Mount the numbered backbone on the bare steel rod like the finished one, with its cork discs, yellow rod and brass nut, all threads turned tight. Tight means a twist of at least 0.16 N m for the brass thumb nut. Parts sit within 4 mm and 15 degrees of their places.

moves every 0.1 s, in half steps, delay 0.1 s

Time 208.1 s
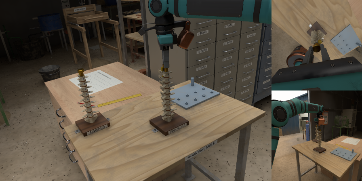C525 R523586467500600500509500600025

R502496500500560500500
hold
hold
hold
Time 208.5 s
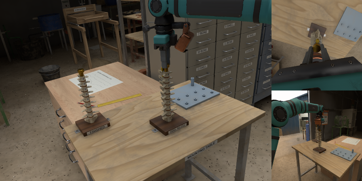C525 R523586467500600500544500590025

hold
R502496499500500500510
R502496499500500500508
R502498499
hold
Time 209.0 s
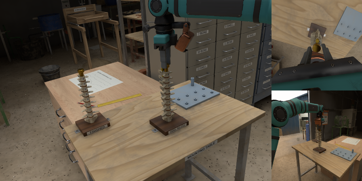C525 R523586467500600500544500590033

R502498499500486500500
R502498499500446500500
R502498499500404500500
R501498497500378500500
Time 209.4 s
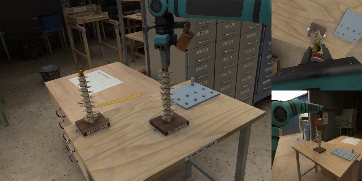C525 R523586467500600500535500594033

R502498498500368500500
R502496498500364502500
R502496498502364502500
R503496499502364501500
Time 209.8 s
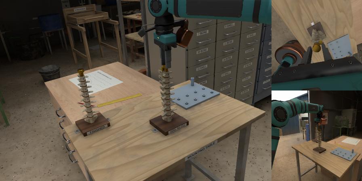C525 R523586467500600500461501592033

R501498498502364501500
R501498499500364500500
R502498499500364500500
R502496499500364500500
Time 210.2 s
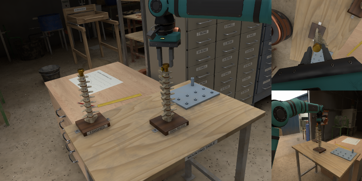C525 R523586467500600500406500535033

R502498500500364500500
R502498498500364500500
R502498499502364501500
R501496498501364503500
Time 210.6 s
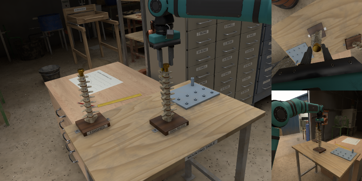C525 R523586467501600500410500455033

R501496498499364502500
R502498499500364500500
R502498499500364500500
R502498499500364500500
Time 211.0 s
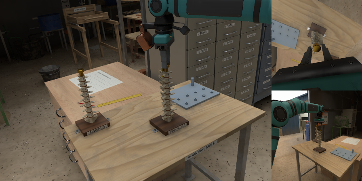C525 R523586467500600500471500404033

R502496500500364500500
R502498498500364500500
R503498499500364500500
R501498498500364500500
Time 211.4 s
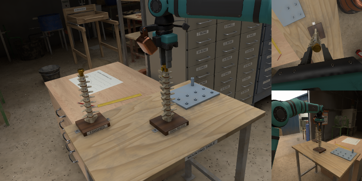C525 R523586467500600500550500413033

R501496499500364500500
R502496499500364500500
R502496499500364500500
R502498500500364500500
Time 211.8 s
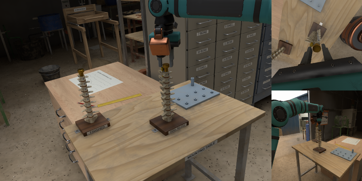C525 R523586467500600500597500477033

R502498498500366500500
R502498498500392500500
R501496498500436500467
hold
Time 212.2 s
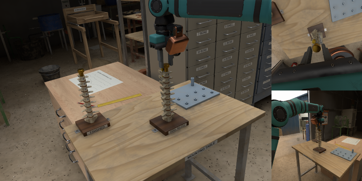C525 R523586467500600500583500556033

R501498498
hold
hold
R503498500500528500500
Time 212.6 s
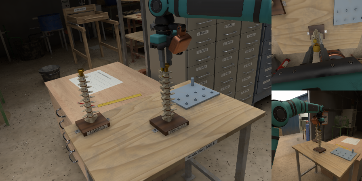C525 R523586467500600500579500561025

R503498500500572500500
R503498500500610500500
R503498499500630500500
R503498499500634500500
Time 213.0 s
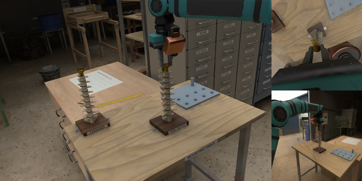C525 R523586467500600500597500522025

R502498498500636500500
R502498500500636500500
R502498499500636500500
R502498499500636500500
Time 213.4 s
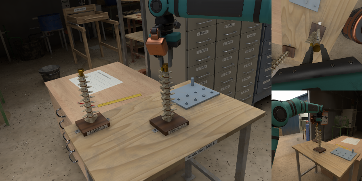C525 R523586467500600500583500444025

R502498499500636500500
R503498500500636500500
R503498499500636500500
R502498499500636500500
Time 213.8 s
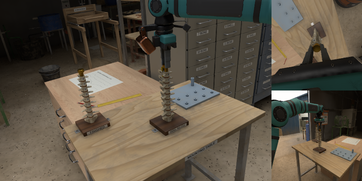C525 R523586467500600500517500401025

R502498500500636500500
R502498500500636500500
R502498499500636500500
R502498499500636500500
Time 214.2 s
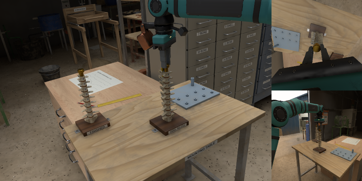C525 R523586467500600500440500420025

R501498499499636501500
R503498500499636502500
R503498499500636500500
R502498498500636500500
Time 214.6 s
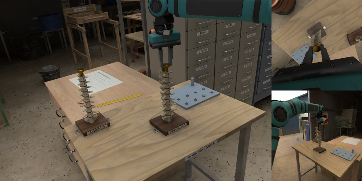C525 R523586467500600500401500489025

R502498500500636500500
R502498500500636500500
R502498499500636500500
R502498499500636500500
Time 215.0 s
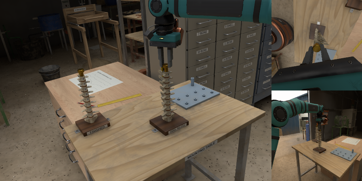C525 R523586467500600500424500565025

R501498499500636500500
R503498499500636500500
R503498499500636500500
R502498498500630500500
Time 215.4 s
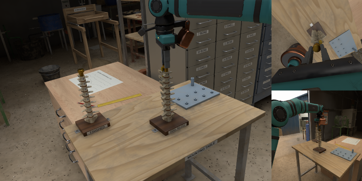C525 R523586467499600500495500600025

R502498500500592500500
hold
R502498499
hold
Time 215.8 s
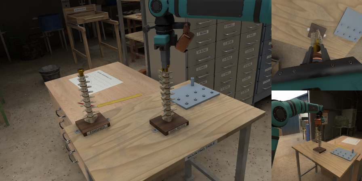C525 R523586467500600500544500590025

hold
R502498499500500500510
R502498499500500500508
hold
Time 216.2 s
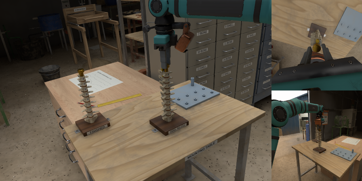C525 R523586467500600500544500590034

hold
R502496499500494500500
R502498499500456500500
R502498499500412500500
R502498499500380500500
